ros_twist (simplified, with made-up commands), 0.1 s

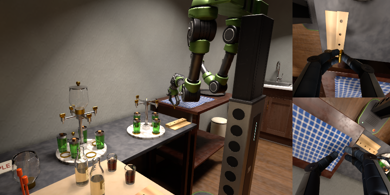R 475 -398 335, 0 0 -100, -58 82 0, 15, tips 0 -16 145, 12 16 147, -12 15 147. L 471 -124 170, -9 -17 -98, 100 -2 -9, 3, tips 0 8 145, 12 -12 146, -12 -12 146. Base. Camera -464 1181 608, 68 -70 -23, -71 -70 2

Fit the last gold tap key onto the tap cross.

right_twist: {linear: {x: 0.000, y: 0.000, z: 0.000}, angular: {x: 0.00, y: 0.00, z: 0.00}}
right_gripper: {position: 0.014}
right_thumb: {thumb_x: 0.000, thumb_y: 0.000, thumb_z: 0.000}
right_index: {index_x: 0.000, index_y: 0.000, index_z: 0.000}
right_middle: {middle_x: 0.000, middle_y: 0.000, middle_z: 0.000}
left_twist: {linear: {x: 0.040, y: 0.162, z: 0.152}, angular: {x: 0.00, y: 0.00, z: 0.00}}
left_gripper: {position: 0.000}
left_thumb: {thumb_x: 0.000, thumb_y: 0.000, thumb_z: 0.000}
left_index: {index_x: 0.000, index_y: 0.000, index_z: 0.000}
left_middle: {middle_x: 0.000, middle_y: 0.000, middle_z: 0.000}
cmd_vel: {linear: {x: 0.000, y: 0.000}, angular: {z: 0.00}}
